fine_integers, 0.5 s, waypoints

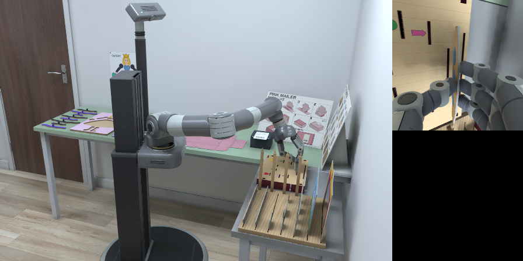R 717 47 109, 47 -14 -87, 85 -21 49, 0, tips 0 -12 175, 30 9 177, 0 9 177, -30 9 177. Base. Camera 380 -1638 858, -9 93 -35, 100 9 0
71679,4705,10889,21228,16535,4104,0,0,-1179,17507,3034,898,17715,0,897,17717,-3035,897,17720,0,0,0

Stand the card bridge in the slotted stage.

71101,5012,9415,21197,16551,4014,0,0,617,16659,3034,43,17382,0,43,17381,-3034,42,17381,-2,0,-2
